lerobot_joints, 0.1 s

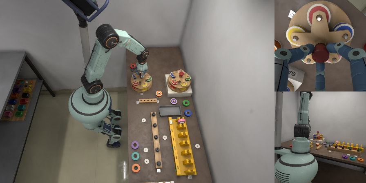R joints -29 12 124 -7 38 -59, 325 181 133, 0 -1 -100, -6 100 -1, 28, tips 0 -21 147, 20 11 147, -19 11 146. Torso joints 270. Base. Camera 243 -727 1290, 3 54 -84, 100 -5 0
{"j1.pos": -28.6, "j2.pos": 11.9, "j3.pos": 123.7, "j4.pos": -6.8, "j5.pos": 37.8, "j6.pos": -59.5, "grip.pos": 19, "thumb_x.pos": 0.0, "thumb_y.pos": -21.2, "thumb_z.pos": 146.6, "index_x.pos": 19.7, "index_y.pos": 10.5, "index_z.pos": 146.5, "middle_x.pos": -18.9, "middle_y.pos": 11.0, "middle_z.pos": 146.2, "t1.pos": 270.1, "forward.pos": 0.0, "left.pos": 0.0, "turn_left.pos": 0.0}

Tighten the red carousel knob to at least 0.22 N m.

{"j1.pos": -28.8, "j2.pos": 11.7, "j3.pos": 123.8, "j4.pos": -7.1, "j5.pos": 37.7, "j6.pos": -31.0, "grip.pos": 9, "thumb_x.pos": 0.0, "thumb_y.pos": -5.1, "thumb_z.pos": 139.5, "index_x.pos": -0.1, "index_y.pos": 0.0, "index_z.pos": 136.6, "middle_x.pos": -1.0, "middle_y.pos": -0.5, "middle_z.pos": 136.4, "t1.pos": 270.2, "forward.pos": 0.0, "left.pos": 0.2, "turn_left.pos": 0.0}
